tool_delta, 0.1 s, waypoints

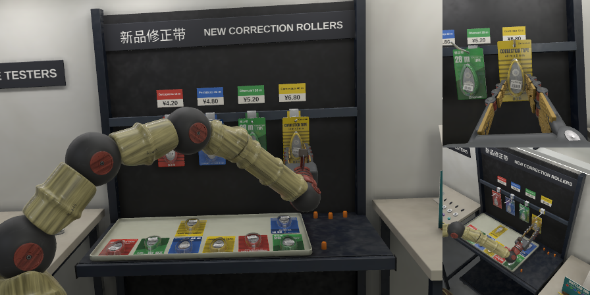R 228 318 1614, 6 -27 96, 100 1 -6, 45. Base. Camera 566, -1 18 98, 100 5 0

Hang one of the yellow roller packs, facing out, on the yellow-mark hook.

R496500518500500500498 B500501500
